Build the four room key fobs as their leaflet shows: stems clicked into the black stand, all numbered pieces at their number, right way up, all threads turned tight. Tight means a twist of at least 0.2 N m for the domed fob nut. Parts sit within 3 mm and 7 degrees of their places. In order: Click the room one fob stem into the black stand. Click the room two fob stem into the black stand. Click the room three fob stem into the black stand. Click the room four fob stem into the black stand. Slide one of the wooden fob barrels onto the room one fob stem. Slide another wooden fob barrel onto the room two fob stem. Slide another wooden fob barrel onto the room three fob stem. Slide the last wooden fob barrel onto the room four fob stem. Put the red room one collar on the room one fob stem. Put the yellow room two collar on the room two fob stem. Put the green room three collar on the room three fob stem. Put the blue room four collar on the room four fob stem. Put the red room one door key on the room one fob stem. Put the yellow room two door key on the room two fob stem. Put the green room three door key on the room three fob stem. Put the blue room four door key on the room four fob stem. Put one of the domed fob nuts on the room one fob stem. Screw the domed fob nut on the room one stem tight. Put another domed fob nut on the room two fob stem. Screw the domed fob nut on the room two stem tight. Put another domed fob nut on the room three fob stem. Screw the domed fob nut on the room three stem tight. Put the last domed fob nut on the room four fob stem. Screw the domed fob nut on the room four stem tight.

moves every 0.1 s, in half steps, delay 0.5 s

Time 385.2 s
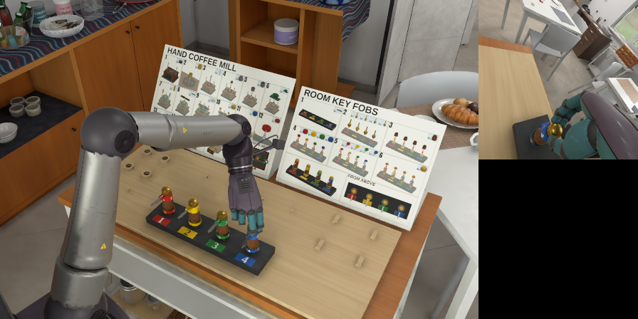C539 R505713450501600501501501400018t515532624i523566625m506566624r490544556l478542551e443627421

R496500492500562502500m500497499e509518520
R496500494500542502500e497518526
R496500496500522502500i500497499
hold
hold
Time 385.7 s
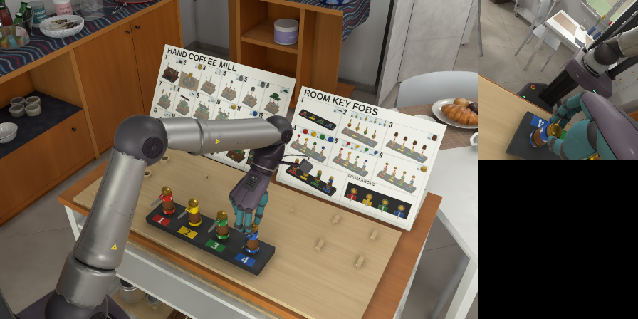C539 R506713449501600500432501427019t515531624i523565625m506565624r490544556l478542551e453633425

Ri499496499
hold
Rt502510497i500498499m500499499
R494498494500496500500t499500500i501500500m500499500
R494498494500480500500t500498500i500502500m500502500
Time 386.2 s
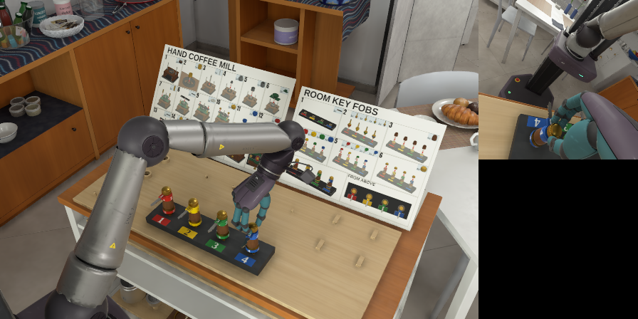C539 R506713449500600500420500440018t515532624i523565625m506565624r490544556l478542551e453636428

R496498496500454500500t500497500i500504500m500504500
R498500498500422500500i500502500m500504500
R498500500500390500500m500501500
R498500500500368500500i500499500m500499500
R498498498498356500500m500498500
R498498498498352500500t500501499
R498496498498350500500
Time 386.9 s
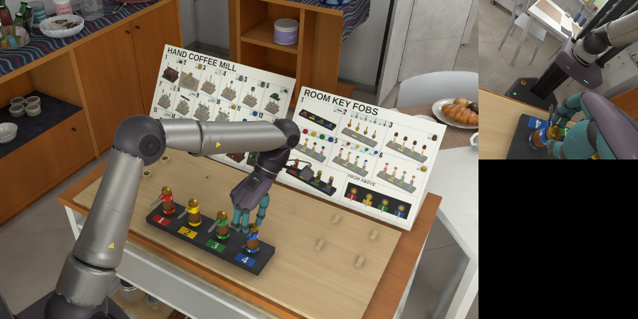C539 R506713449500600501435501424027t515526625i524568625m506568624r490544556l478542551e450634428

R500496500500350498500t500502499
R500498500500350498500
R498498500500350498500
R496500498500350500500
R496498498500362498500t499502500
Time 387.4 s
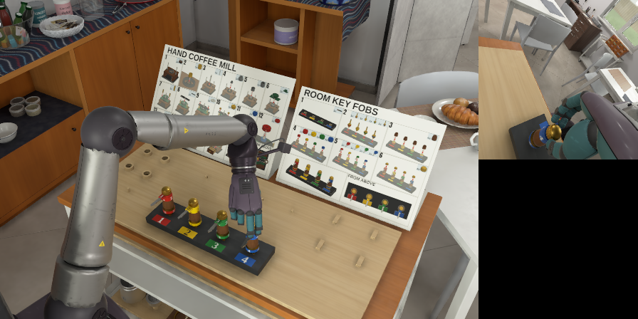C539 R505713449499600500531501405026t515526624i524567625m506567624r490544556l478542551e436624419

R496498498502384498500
R498498498502404498500
R498498498502416500500t500500501
R500498498502424498500t500496500r500499501l500499501e504496462
R500496498502432498500
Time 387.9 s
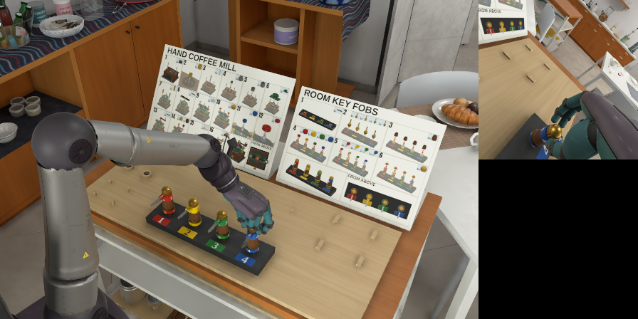C539 R505713449499600500599501484024t515528624i524567625m506567624r490544556l478542551e427615395

R500496498502438498500
R500496498502440498500e519500477
R500498498502442498500
R502498498502438500500
R502498498502432500500e543506478
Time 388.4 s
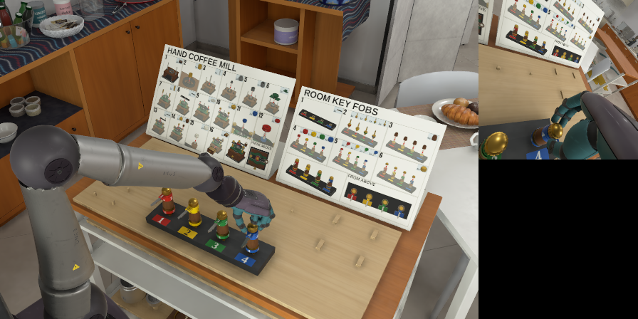C539 R505714449499600499589501545026t514526624i524567625m506567624r490543557l478541552e426613386

R500498500502428500500
R500496498502424500500
R500498498502408500500i500501501m500501501r500500503l501499503
R500498498502384500500
R500498498502366500500i500501500r500500503l501499503
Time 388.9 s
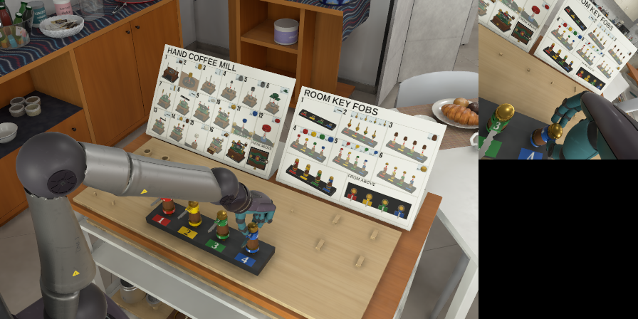C539 R505714449499600499560501580027t514525624i524567625m506567624r490542557l477541552e432614382

R502498498502356500500t501500501m500501500r500500502l501500503
R500500496502352500500r500500502l501500504
R500502496500352502500i500501500r500500502
R500502496498352500500r500500502l500500502
R502502496498352500500r500500502l500500501
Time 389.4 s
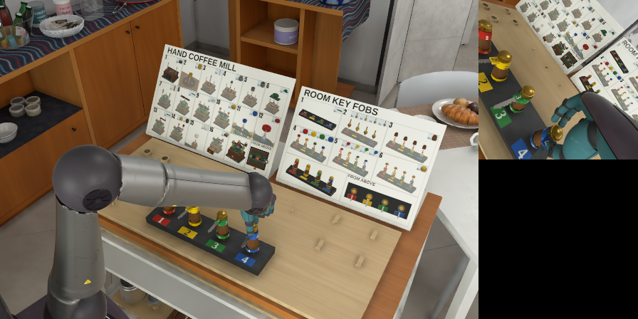C539 R505713449500600500490500600028t514525624i524568625m506568625r490542560l478540555e449618377

R500502496498352500500
R500502498498354500500r500499501
R500502498496354498500r500499501l500500501
R500500500496354498500
R500498500496388498500r500499501
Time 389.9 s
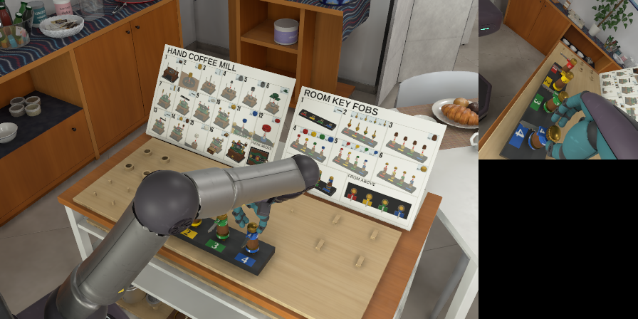C539 R505713449500600501407500536029t515525625i524569625m506569625r490542563l478539559e475633382

R500498500496434500500
Rr500499501l501500500
hold
hold
R498500498500500498500
